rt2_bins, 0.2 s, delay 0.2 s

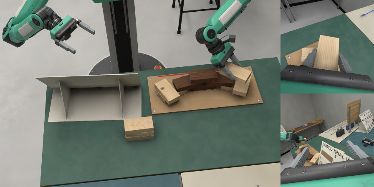R 507 -163 370, 66 73 -15, 74 -67 -4, 110. L 586 461 156, 48 56 -68, 76 -65 0, 60. Base. Camera 1701 -15 1516, -62 3 -79, 12 99 -5

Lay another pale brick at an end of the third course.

0 128 128 128 128 128 128 0 123 131 118 128 128 140 144 128 128 128
